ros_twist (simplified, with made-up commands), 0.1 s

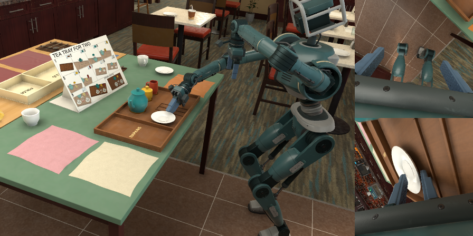R 680 86 32, 50 64 -58, -35 -46 -82, 27. L 408 84 259, 0 0 -100, 0 -100 0, 110. Base. Camera 775 1516 810, -8 -87 -49, -100 5 8

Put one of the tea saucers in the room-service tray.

right_twist: {linear: {x: -0.016, y: -0.023, z: 0.006}, angular: {x: 0.00, y: 0.00, z: 0.00}}
right_gripper: {position: 0.027}
left_twist: {linear: {x: 0.000, y: 0.000, z: 0.000}, angular: {x: 0.00, y: 0.00, z: 0.00}}
left_gripper: {position: 0.110}
cmd_vel: {linear: {x: 0.000, y: 0.000}, angular: {z: 0.00}}
